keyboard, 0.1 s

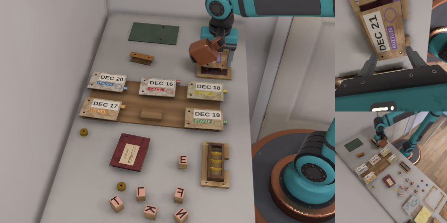R 174 861 1022, 0 100 0, 100 0 -9, 75. Camera 906, 2 73 68, 100 -2 0

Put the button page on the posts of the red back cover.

> f3 x10
